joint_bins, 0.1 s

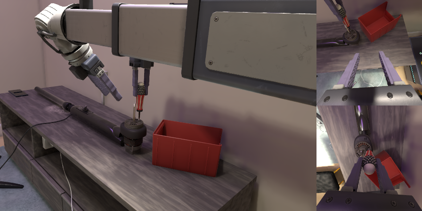R joints 0 177 177 0 -90 -167, 803 -166 240, -1 0 -100, -22 -98 0, 33. L joints 2 118 132 39 -91 88, 699 40 293, -1 -63 -78, -100 1 0, 50. Torso joints 429. Camera 133 440 493, 65 -69 -32, -71 -70 6

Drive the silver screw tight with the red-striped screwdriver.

128 128 128 128 128 128 4 128 128 128 128 128 128 161 127
